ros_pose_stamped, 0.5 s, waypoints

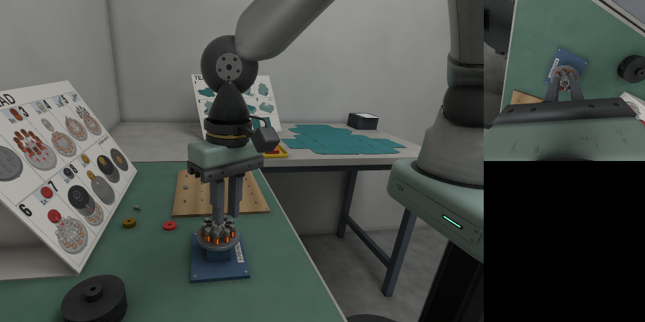R 552 98 901, 0 1 -100, 85 52 0, 20. Base. Camera 588 476 1133, -14 -93 -35, -99 14 4
pose: {position: {x: 0.5524, y: 0.0976, z: 0.9014}, orientation: {x: -0.489, y: -0.872, z: -0.003, w: 0.001}}
gripper: {position: 0.0201}
base: {forward: 0.0000, left: 0.0000, turn_left: 0.000}

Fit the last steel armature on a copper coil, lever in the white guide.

pose: {position: {x: 0.6235, y: 0.0277, z: 0.9284}, orientation: {x: -0.453, y: -0.891, z: -0.003, w: 0.000}}
